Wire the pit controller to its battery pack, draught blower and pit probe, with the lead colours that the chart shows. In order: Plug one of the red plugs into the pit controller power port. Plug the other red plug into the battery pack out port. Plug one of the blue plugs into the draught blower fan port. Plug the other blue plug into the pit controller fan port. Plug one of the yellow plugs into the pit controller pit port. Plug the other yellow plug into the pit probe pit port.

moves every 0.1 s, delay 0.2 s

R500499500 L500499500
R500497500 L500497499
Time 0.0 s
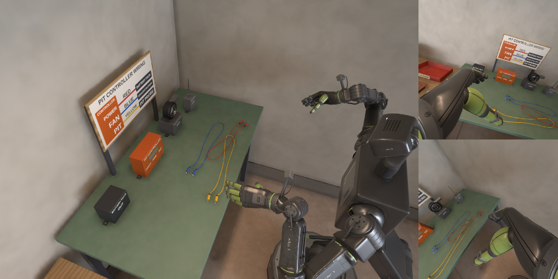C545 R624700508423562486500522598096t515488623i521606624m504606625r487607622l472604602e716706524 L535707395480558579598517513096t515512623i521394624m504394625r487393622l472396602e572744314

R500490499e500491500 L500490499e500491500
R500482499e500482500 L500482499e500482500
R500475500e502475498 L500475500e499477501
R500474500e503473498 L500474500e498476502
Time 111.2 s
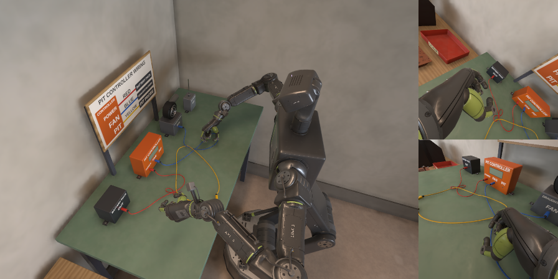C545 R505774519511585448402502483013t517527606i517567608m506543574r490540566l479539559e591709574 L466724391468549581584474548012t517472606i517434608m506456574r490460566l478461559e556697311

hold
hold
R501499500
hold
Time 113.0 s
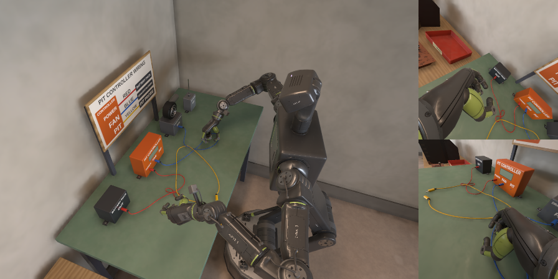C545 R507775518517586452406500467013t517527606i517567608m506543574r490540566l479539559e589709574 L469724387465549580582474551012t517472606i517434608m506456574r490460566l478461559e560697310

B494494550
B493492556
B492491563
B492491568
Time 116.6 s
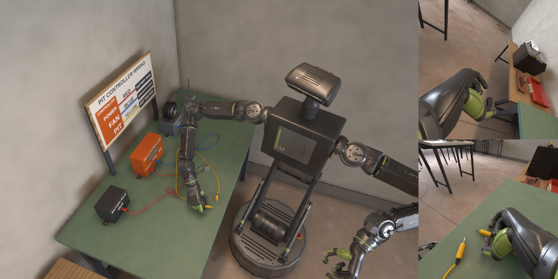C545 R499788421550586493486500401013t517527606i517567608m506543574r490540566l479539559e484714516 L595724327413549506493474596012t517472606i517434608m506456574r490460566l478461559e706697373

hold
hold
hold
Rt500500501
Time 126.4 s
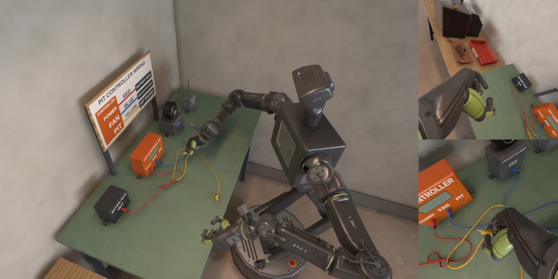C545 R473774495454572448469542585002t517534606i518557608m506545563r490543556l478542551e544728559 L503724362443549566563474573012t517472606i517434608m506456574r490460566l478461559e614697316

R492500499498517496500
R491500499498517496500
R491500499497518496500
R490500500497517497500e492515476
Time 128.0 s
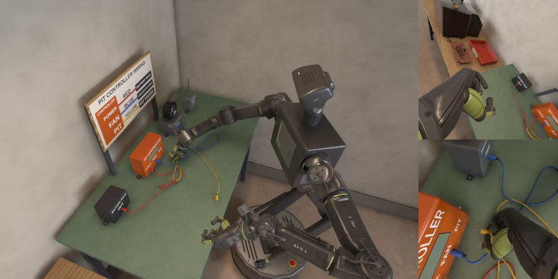C545 R452782498440577478534549580001t518535606i519557608m506545563r490543556l478542551e530738534 L503724362443549566563474573012t517472606i517434608m506456574r490460566l478461559e614696316

hold
R495499502499500498500
R489499504498501495500
R490499503498500495500
R494499502498500497500
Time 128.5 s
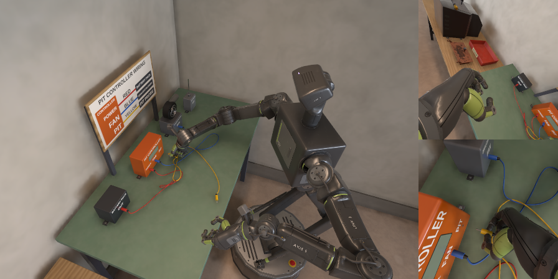C545 R450782499442578477535549579001t518535606i519557608m506545563r490543556l478542551e530737534 L503724362443549566563474573012t517472606i517434608m506456574r490460566l478461559e614696316

hold
hold
R501499501
hold
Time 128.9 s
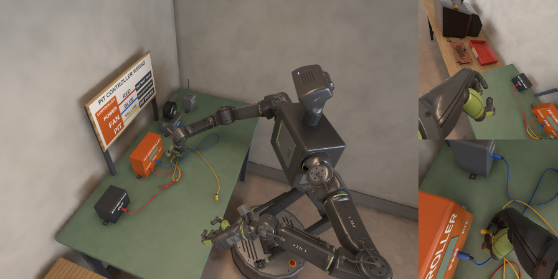C545 R448783499445580476538550578001t518535606i519557608m506545563r490543556l478542551e527736531 L503724362443549566563474573012t517472606i517434608m506456574r490460566l478461559e614696316

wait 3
R495499502500500499500
R490499504
R489499505499499499500
R491499505
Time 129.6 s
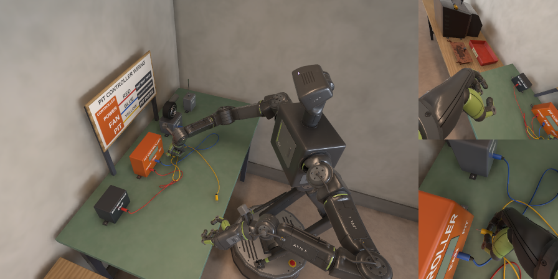C545 R447783500446580476538549578001t518535606i519557608m506545563r490543556l478542551e527735530 L503724362443549566563474573012t517472606i517434608m506456574r490460566l478461559e614696316

R493498504500500500500
R494498504
R494499504
R494499503
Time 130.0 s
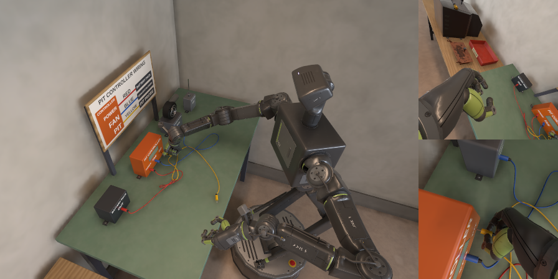C545 R442783501447581475538550578001t518535606i519557608m506545563r490543556l478542551e525733528 L503724362443549566563474573012t517472606i517434608m506456574r490460566l478461559e614696316

R496499503t501510494i501491495
Rt501511493i501489494
Rt501513493i502488493
Rt502514491i503487492
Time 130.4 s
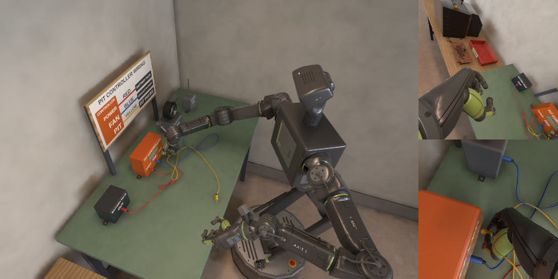C545 R440783502447581475538549578001t518535606i518557608m506545563r490543556l478542551e524733527 L503724362443549566563474573012t517472606i517434608m506456574r490460566l478461559e614696316

Rt502516490i503485491
hold
hold
R498499503t503522486i504479486
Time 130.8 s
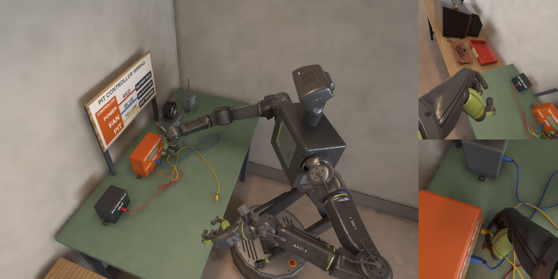C545 R440783502447581475538549578001t517535606i519557608m506545563r490543556l478542551e524733527 L503724362443549566563474573012t517472606i517434608m506456574r490460566l478461559e614697316

R496499503t504523484i505478484
R495498504t504524484i505477484
R494498504t504524483
R495499504
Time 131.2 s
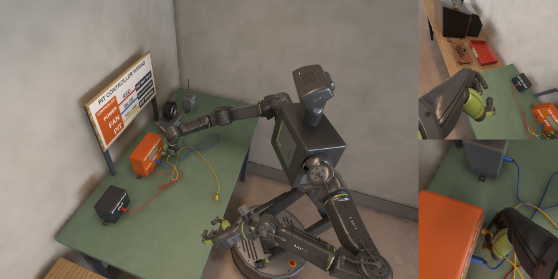C545 R440783502447581475538549578001t517536606i518557608m506545563r490543556l478542551e524732526 L503724362443549566563474573012t517472606i517434608m506456574r490460566l478461559e614697316

hold
hold
R498499503
hold
hold
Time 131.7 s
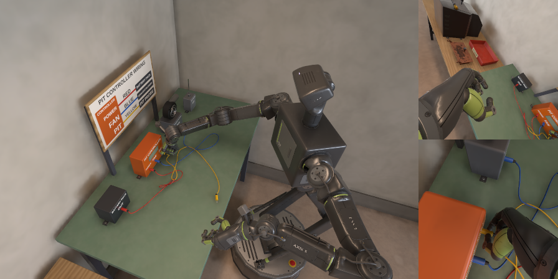C545 R439783503447581475538549578000t517536606i518557609m506545563r490543556l478542551e523732526 L503724362443549566563474573012t517472606i517434608m506456574r490460566l478461559e614697316

R496499504
R495499505
R493499505
R492499506
Rt505523485i506476482
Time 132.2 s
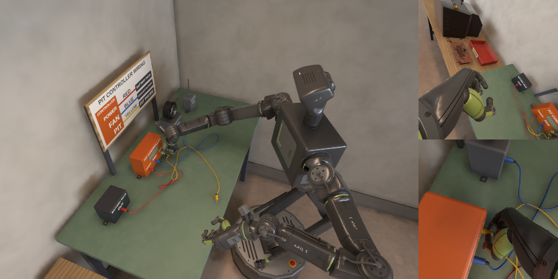C545 R439783503447581475538549578000t516536606i518557609m506545563r490543556l478542551e523732525 L503724362443549566563474573012t517472606i517434608m506456574r490460566l478461559e614697316

hold
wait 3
R495499505t503512493i503486492
R496499503t501500500i500499500
R499499502t500498500i500502500
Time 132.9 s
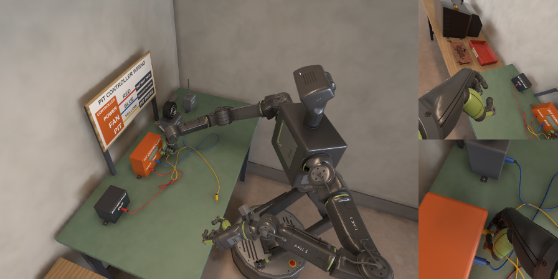C545 R438783503447581475538549578000t515536605i518557609m506545563r490543556l478542551e523732525 L503724362443548566563474573012t517472606i517434608m506456574r490460566l478461559e614697316

R502499499t501496500i500504500
R506499498500499501500t500496500i499504499
R508499497501499503500
R508498498502500504500t501500500i499502500m500500501r500500501l500500501
